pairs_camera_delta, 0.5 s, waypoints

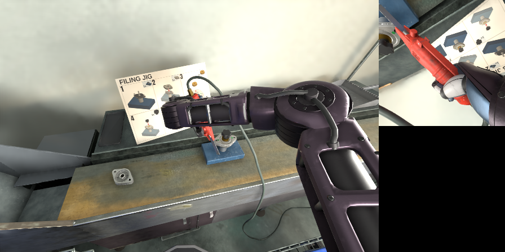R 56 -91 551, 75 -46 47, -48 9 87, 0, tips 31 47 86, 22 45 98, 5 26 77, -7 24 79, -16 31 77. Base. Head 22 45. Camera 573, 0 -71 -71

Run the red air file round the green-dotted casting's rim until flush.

position x=+4 y=-5 z=+1 rotation rx=+1.3 ry=-0.3 rz=-1.8 thumb thumb_x=+1 thumb_y=+17 thumb_z=-15 index index_x=-4 index_y=-9 index_z=-4 middle middle_x=+0 middle_y=-2 middle_z=-5 ring ring_x=+0 ring_y=-1 ring_z=-1 little little_x=+3 little_y=-4 little_z=-5 | base forward=+0 left=+0 turn_left=+0.0 | head pan=-0.1 tilt=+0.0
